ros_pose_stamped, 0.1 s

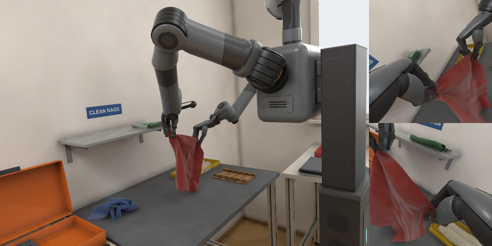R 542 -20 226, 0 39 -92, 93 34 14, 0, tips 16 41 124, 24 51 125, 6 53 127, -13 48 121. L 533 159 308, 16 -12 -98, -85 49 -19, 0, tips 15 -40 124, 24 -51 125, 6 -48 125, -13 -48 121. Base. Camera -297 928 502, 69 -71 -13, -72 -69 -8
right_pose: {position: {x: 0.5420, y: -0.0205, z: 0.2258}, orientation: {x: -0.552, y: -0.811, z: -0.161, w: 0.113}}
right_gripper: {position: 0.0000}
right_thumb: {thumb_x: 0.0156, thumb_y: 0.0409, thumb_z: 0.1244}
right_index: {index_x: 0.0238, index_y: 0.0512, index_z: 0.1250}
right_middle: {middle_x: 0.0056, middle_y: 0.0531, middle_z: 0.1268}
right_ring: {ring_x: -0.0126, ring_y: 0.0479, ring_z: 0.1213}
left_pose: {position: {x: 0.5332, y: 0.1589, z: 0.3079}, orientation: {x: -0.499, y: 0.861, z: -0.090, w: 0.038}}
left_gripper: {position: 0.0000}
left_thumb: {thumb_x: 0.0150, thumb_y: -0.0395, thumb_z: 0.1236}
left_index: {index_x: 0.0238, index_y: -0.0512, index_z: 0.1251}
left_middle: {middle_x: 0.0056, middle_y: -0.0484, middle_z: 0.1251}
left_ring: {ring_x: -0.0126, ring_y: -0.0477, ring_z: 0.1212}
base: {forward: 0.0000, left: 0.0000, turn_left: 0.000}

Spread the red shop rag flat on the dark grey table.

right_pose: {position: {x: 0.5499, y: -0.0254, z: 0.2431}, orientation: {x: -0.580, y: -0.795, z: -0.157, w: 0.082}}
right_thumb: {thumb_x: 0.0210, thumb_y: 0.0760, thumb_z: 0.1070}
right_index: {index_x: 0.0220, index_y: 0.0319, index_z: 0.1156}
right_middle: {middle_x: 0.0056, middle_y: 0.0386, middle_z: 0.1194}
right_ring: {ring_x: -0.0122, ring_y: 0.0479, ring_z: 0.1213}
left_pose: {position: {x: 0.5366, y: 0.1620, z: 0.3064}, orientation: {x: -0.552, y: 0.828, z: -0.089, w: 0.038}}
left_thumb: {thumb_x: 0.0215, thumb_y: -0.0708, thumb_z: 0.1084}
left_index: {index_x: 0.0219, index_y: -0.0309, index_z: 0.1163}
left_middle: {middle_x: 0.0056, middle_y: -0.0386, middle_z: 0.1188}
left_ring: {ring_x: -0.0131, ring_y: -0.0483, ring_z: 0.1211}
